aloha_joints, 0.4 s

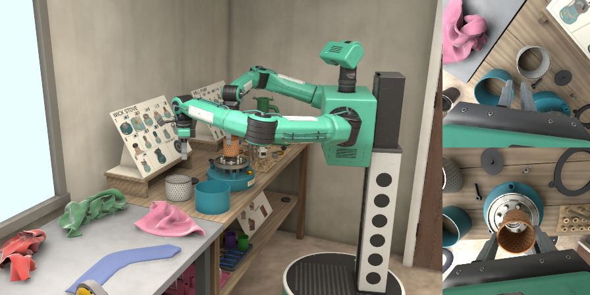R joints 106 8 -95 89 -74 87 88, 540 79 985, 0 0 -100, -14 -99 0, 68. L joints 100 43 -94 77 96 -95 -131, 695 318 982, 1 0 -100, 26 -97 0, 17. Torso joints 543. Base. Camera 255 2037 1570, 16 -94 -30, -99 -17 0
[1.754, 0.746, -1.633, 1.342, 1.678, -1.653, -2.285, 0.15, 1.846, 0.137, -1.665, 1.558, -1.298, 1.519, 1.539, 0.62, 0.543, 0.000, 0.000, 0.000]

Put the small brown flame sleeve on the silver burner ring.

[1.754, 0.746, -1.633, 1.343, 1.678, -1.653, -2.285, 0.15, 1.838, 0.113, -1.667, 1.547, -1.304, 1.508, 1.552, 0.53, 0.543, 0.000, 0.000, 0.000]
